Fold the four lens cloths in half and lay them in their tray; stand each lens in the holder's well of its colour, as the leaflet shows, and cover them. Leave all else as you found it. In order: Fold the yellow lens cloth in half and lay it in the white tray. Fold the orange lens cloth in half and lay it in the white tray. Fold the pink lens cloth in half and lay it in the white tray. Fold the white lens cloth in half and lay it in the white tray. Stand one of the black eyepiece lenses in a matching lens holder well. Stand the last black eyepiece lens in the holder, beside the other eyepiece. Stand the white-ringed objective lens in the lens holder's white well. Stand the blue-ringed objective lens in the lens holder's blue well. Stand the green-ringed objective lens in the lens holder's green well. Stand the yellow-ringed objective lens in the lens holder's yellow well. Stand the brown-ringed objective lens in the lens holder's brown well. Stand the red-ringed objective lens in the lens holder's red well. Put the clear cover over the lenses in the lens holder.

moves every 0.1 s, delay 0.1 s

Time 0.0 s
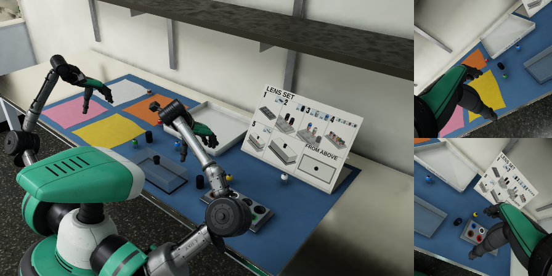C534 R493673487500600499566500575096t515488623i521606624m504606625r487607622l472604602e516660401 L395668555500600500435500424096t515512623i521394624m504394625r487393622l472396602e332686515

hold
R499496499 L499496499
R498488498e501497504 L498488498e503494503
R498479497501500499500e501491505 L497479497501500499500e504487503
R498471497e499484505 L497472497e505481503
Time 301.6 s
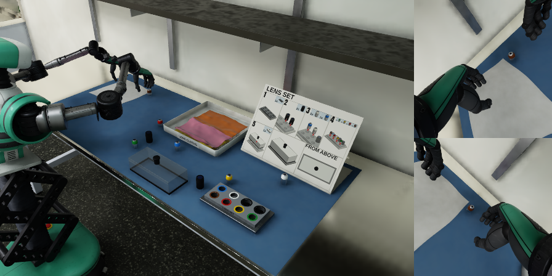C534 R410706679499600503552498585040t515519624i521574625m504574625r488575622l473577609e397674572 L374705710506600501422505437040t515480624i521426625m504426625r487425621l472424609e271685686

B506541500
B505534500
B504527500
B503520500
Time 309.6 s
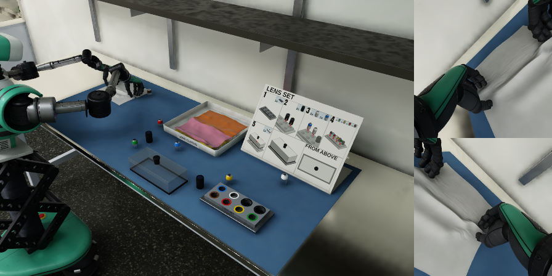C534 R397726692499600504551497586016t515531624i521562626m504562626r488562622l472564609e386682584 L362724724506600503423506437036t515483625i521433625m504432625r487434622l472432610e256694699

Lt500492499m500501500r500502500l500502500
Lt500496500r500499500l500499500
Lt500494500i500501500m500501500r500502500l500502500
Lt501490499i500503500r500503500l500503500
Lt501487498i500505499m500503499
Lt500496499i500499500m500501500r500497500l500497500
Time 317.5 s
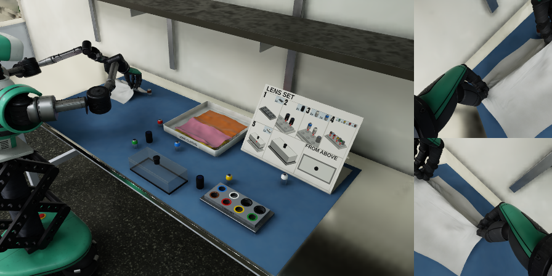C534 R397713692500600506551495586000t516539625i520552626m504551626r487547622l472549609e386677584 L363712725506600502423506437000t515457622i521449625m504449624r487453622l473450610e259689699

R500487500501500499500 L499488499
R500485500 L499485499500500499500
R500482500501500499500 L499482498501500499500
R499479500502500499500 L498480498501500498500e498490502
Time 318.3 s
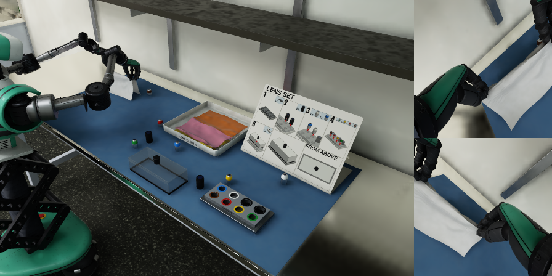C534 R398698693503599510551490585000t516539625i520552626m504551626r487547622l472549609e386672584 L362698724509599504423510437000t515457622i521449625m504449624r487453622l473450610e259683700

R500475500503500498500 L500476501502500498500
R501476501503500498500 L500475501502500497500l500501500
R501477501503500498500 L500477500502500497500i499510496
R501478501503500498500 L500478501503500497500
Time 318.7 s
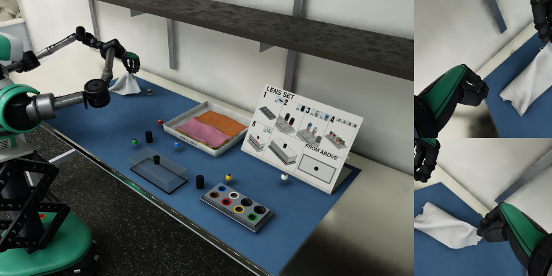C534 R398689693505599514551486585000t516539625i520552626m504551626r487547622l472549609e385668584 L362688725513599507423514437000t514456622i521449626m504450624r487453622l472451610e259679700

R501480501504500498500 L501480501503500497500r500496500l500496500
R502483502503500498500 L501482501502500497500m500503499
R502485501503500498500 L501485501502500498500r500497500
R501488501 L501488501502500498500t502495499i500507498m500501500
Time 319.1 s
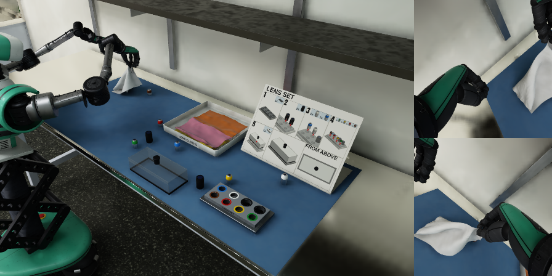C534 R399681694508598518550480584000t516539625i520552626m504551626r487547622l472549609e385666584 L363680726517598511424520438000t514456622i520449626m504450624r487449622l472447610e260677700

R500492500502500499500 L501492500t501503501i501502499m500499501
L500497500
R500499500 Lm500501500
Lt501500500
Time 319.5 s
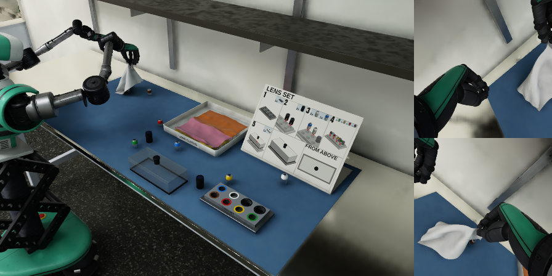C534 R399680694509598520550479584000t516539625i520552626m504551626r487547622l472549609e385666583 L363679726518598511424521438000t514460623i522449625m504450625r487449622l472447610e260676700

hold
hold
hold
Lt501499500
Lt501498500i499503499
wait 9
R501501498 L501502499t501499500
R503503496499500501500 L503505498499500501500t501500500i500500499m500498500r500498500l500498500
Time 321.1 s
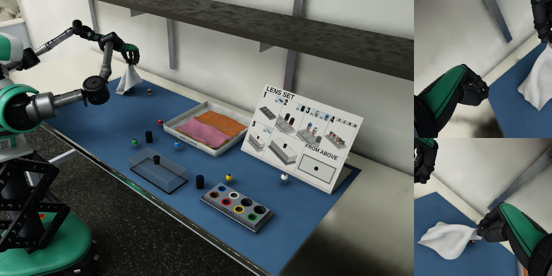C534 R399680694509598520550479584000t516539625i520552626m504551626r487547622l472549609e385666583 L363679726518598511424521438000t514459624i521449625m504450625r487449622l472447610e260676700

R504505494 L505509497498500502500t501505501i500493501m500493501r500493500l499493500
R505506494499500501500 L506511497498500502500t501503501i500495500m500494500r500495500l500495500
R505507493499500500500 L506513497498500503500t500507501i500491500m500491500r500492500l499492500
R506508492498500501500 L506514497498500503500t500502500i500498500m500497500r500498500l501498500e505500498
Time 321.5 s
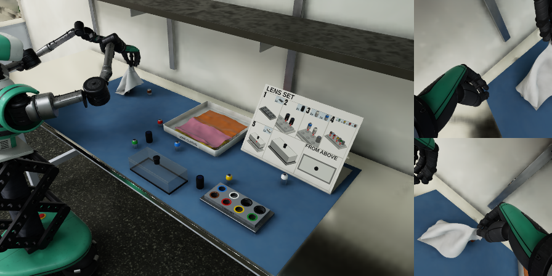C534 R401682692507598518550480584000t516539625i520552626m504551626r487547622l472549609e386667581 L365683725515598509424518438003t515463624i521444626m504444625r487443622l472442610e262677699

R507509491498500501500 L507516496498500503500t500506500i500493500m500494500r500494500l501493500
R507509490498500501500 L508516496498500502500t500502500i500498500m500498500r500498500l501498500
R507509490498500501500 L509517495497500503500t500507500i500493500m500493500r500493500l500493499
R506510490498500501500 L509517496498500503500t500502500i500499500m500498500r500498500l500499499
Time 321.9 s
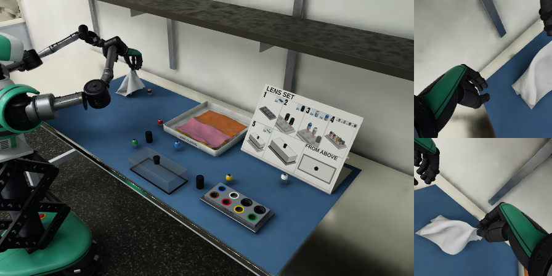C534 R404686688506599515551484585000t516539625i520552626m504551626r487547622l472549609e387668578 L368690723511599505423512437015t515468625i521438625m504438625r487437622l473435609e265678698

R506511491498500501500 L509517495498500503500t500507500i500494500m500494500r500494500l500494500
R506511491498500501500 L509517496498500502500t500502500i500499500m500499500r500498500l500498500
R506511492498500501500 L508516496498500502500t500507500i500493500m500494500r500493500l500493500
R505510493498500501500 L508515497498500502500t500501500i500498500m500498500r500499500l500498500
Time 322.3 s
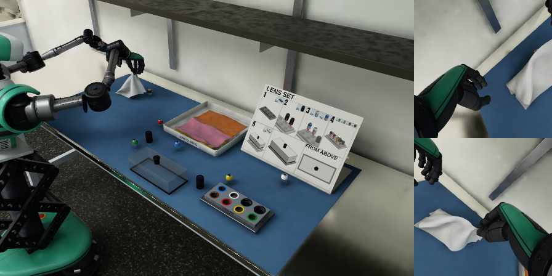C534 R406690685505599513551486585000t516539625i520552626m504551626r487547622l472549609e388670576 L372696721507600503423508437024t515473625i521434625m504434625r487433622l473431609e269680696

R504509493 L507513497t500506500i500494500m500493500r500494500l500494500
R503508494499500501500 L506512497499500501500t500502500i500499500m500498500r500499500l500499500
R503507495499500501500 L505510497499500501500t500507500i500494500m500494500r500493500l500494500
R503505496499500501500 L504507497t500508500i500492500m500493500r500492500l500493500
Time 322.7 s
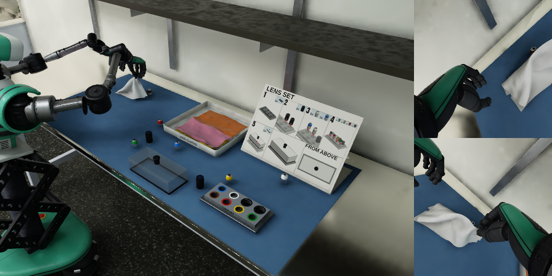C534 R408695682503599511551489585000t516539625i520552626m504551626r487547622l472549609e389672574 L375702720505600501423504437035t515478625i521428626m504427625r487427622l472425609e272681694

L502504499500500501500l500493500
hold
hold
hold
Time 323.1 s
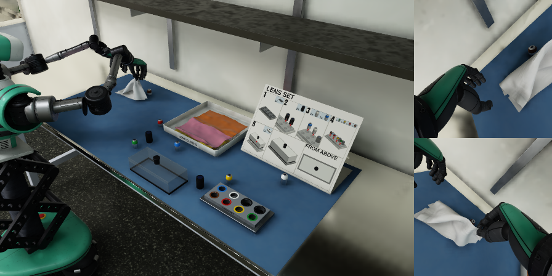C534 R408695681503599510551490585000t516539625i520552626m504551626r487547622l472549609e389672573 L375703720504600501422504437049t515485625i521421626m504421625r487420622l472419609e273681693

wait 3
L501503496i500501500r500501500
L502507491501499501500t500498500r500502500l500501500
L502511487501499502500t500499500m500501500
L502512486502499502500t500498500i500502500m500502500r500502500l500502500
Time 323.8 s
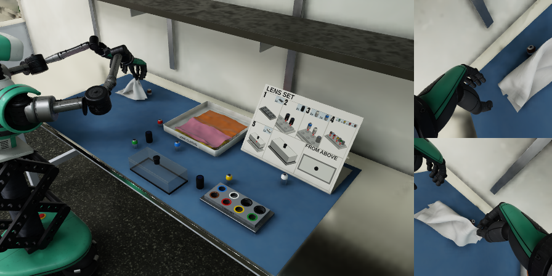C534 R408695681503599510551490585000t516539625i520552626m504551626r487547622l472549609e389672573 L376705718503600501423503436048t515484625i521422626m504421625r487421622l472419609e273683693

L503514485502498502500t501495500i500503500
L503515485502498502500t500498500m500502500r500502500l500502500
L502517487t500497500i500502500
L501518489501499501500t500500499m500502500r500502500l500502500e500505499
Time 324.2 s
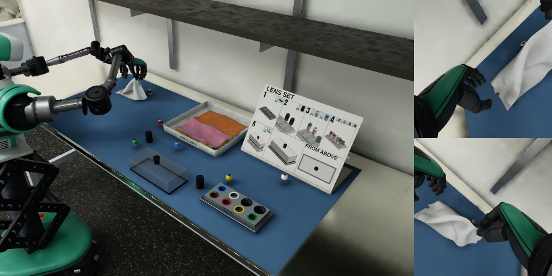C534 R408695681503599510551490585000t516539625i520552626m504551626r487547622l472549609e389672573 L377712711500600504424503435042t515481625i521424626m504424625r487424622l472421609e274685692

L500517492t500500499
L500515494t500501500i500501500m500501500
L500514497t500500501m500501500
L500513498l500501500
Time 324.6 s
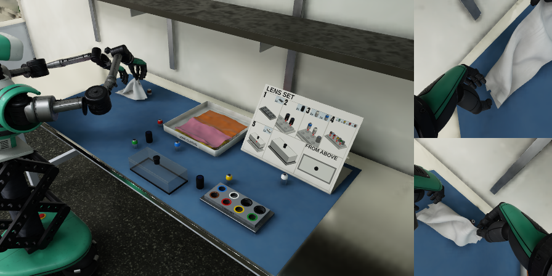C534 R408695681503599510551490585000t516539625i520552626m504551626r487547622l472549609e389672573 L377718709500600504425503434041t515481624i521425626m504425625r487425622l472423609e273688692

L500510499t500496500i500503500m500502500
L500508499t500499500i500501500m500501500
L500504499
Li500499500m500499500
